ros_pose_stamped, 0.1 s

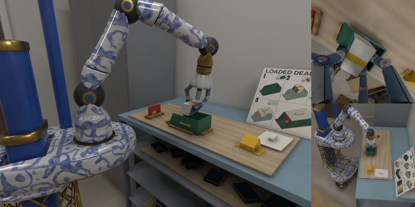R 500 -32 130, -3 22 -98, 39 -89 -21, 35, tips 0 -48 147, 12 8 148, -12 8 148. Base. Camera 77 -727 370, 30 91 -28, 95 -32 -2
pose: {position: {x: 0.5000, y: -0.0319, z: 0.1295}, orientation: {x: -0.973, y: -0.201, z: -0.005, w: 0.111}}
gripper: {position: 0.0348}
thumb: {thumb_x: 0.0000, thumb_y: -0.0476, thumb_z: 0.1471}
index: {index_x: 0.0119, index_y: 0.0077, index_z: 0.1480}
middle: {middle_x: -0.0122, middle_y: 0.0078, middle_z: 0.1476}
base: {forward: 0.0000, left: 0.0000, turn_left: 0.000}

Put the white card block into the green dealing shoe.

pose: {position: {x: 0.5000, y: -0.0323, z: 0.1241}, orientation: {x: -0.973, y: -0.202, z: -0.012, w: 0.109}}
gripper: {position: 0.0201}
thumb: {thumb_x: 0.0000, thumb_y: -0.0112, thumb_z: 0.1362}
index: {index_x: 0.0083, index_y: -0.0133, index_z: 0.1402}
middle: {middle_x: -0.0091, middle_y: -0.0121, middle_z: 0.1402}
base: {forward: 0.0001, left: 0.0000, turn_left: 0.000}
